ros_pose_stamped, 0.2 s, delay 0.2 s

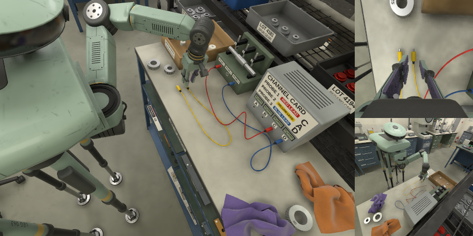R 608 64 56, 1 12 -99, 100 -9 0, 27. Base. Camera 223 -391 651, 33 44 -84, 85 -52 6
pose: {position: {x: 0.6077, y: 0.0645, z: 0.0563}, orientation: {x: -0.737, y: -0.673, z: -0.046, w: 0.042}}
gripper: {position: 0.0269}
base: {forward: 0.0000, left: 0.0000, turn_left: 0.000}

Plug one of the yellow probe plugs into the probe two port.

pose: {position: {x: 0.6066, y: 0.0636, z: 0.0310}, orientation: {x: -0.734, y: -0.677, z: -0.046, w: 0.042}}
